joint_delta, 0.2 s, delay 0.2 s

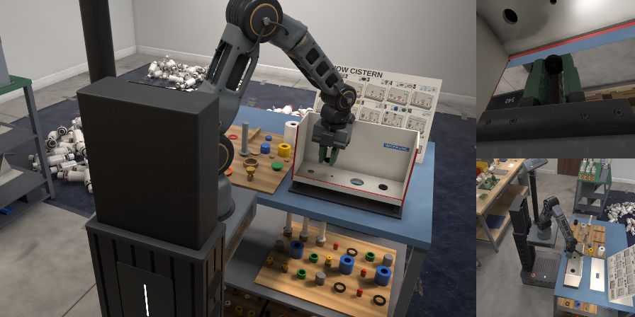R joints 43 15 120 0 46 -34, 335 -260 140, -1 0 -100, -15 -99 0, 20. Torso joints 483. Base. Camera -730 -365 701, 83 29 -48, 35 -94 3

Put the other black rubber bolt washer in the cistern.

R476613428504454454494 B500500500
